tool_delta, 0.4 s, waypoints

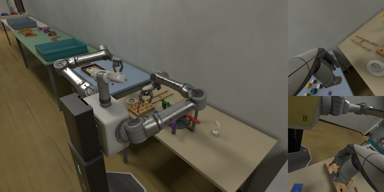R 11 795 1225, 0 100 -1, -97 0 25, 34, tips 14 26 135, 25 76 136, 7 76 135, -11 43 71. L -236 704 1581, 0 100 0, -79 0 -61, 28, tips 15 -28 134, 26 -73 136, 7 -73 135, -11 -43 71. Base. Camera 952, 0 52 85, 100 1 0

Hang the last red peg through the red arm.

R487567524500499483500t500500500i500500500m500501500r500500500 L500500500500500500501t500500500i500500500m500501500r500500500 B500500500
